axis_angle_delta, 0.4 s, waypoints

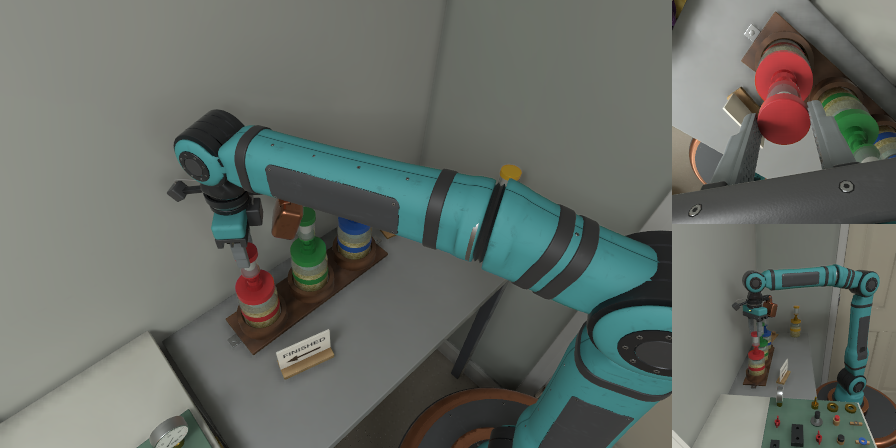R 634 156 1026, 0 0 -100, 71 -71 0, 41. Camera 194 389 1595, 46 -50 -73, -75 -67 -2

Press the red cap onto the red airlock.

position: -0.1 0.0 0.0; rotation: -0.44 0.90 0.07 0.1; gripper: 5.8
